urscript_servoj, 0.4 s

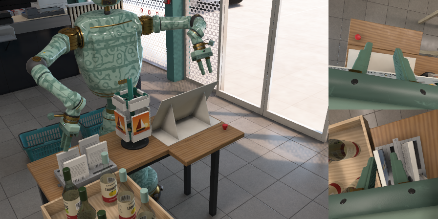R joints 82 54 -101 73 -140 93 88, 508 -488 980, 1 -38 -92, -100 -1 0, 26. L joints 94 64 -90 111 -135 85 25, 518 320 1140, 47 0 -88, 0 -100 0, 40. Torso joints 440. Base. Camera 1770 -793 1772, -74 49 -46, 57 82 -3
servoj([1.4319, 0.9359, -1.7582, 1.2780, -2.4467, 1.6241, 1.5364]) # right
rq_move(194) # right
servoj([1.6397, 1.1204, -1.5758, 1.9372, -2.3590, 1.4842, 0.4421]) # left
rq_move(163) # left
set_torso([0.440])
set_base([0.000, 0.000, 0.0000])

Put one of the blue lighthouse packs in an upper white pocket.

servoj([1.4319, 0.9373, -1.7578, 1.2801, -2.4471, 1.6234, 1.5377]) # right
servoj([1.6400, 1.1200, -1.5762, 1.9364, -2.3594, 1.4852, 0.4417]) # left
set_base([0.000, 0.000, 0.0320])
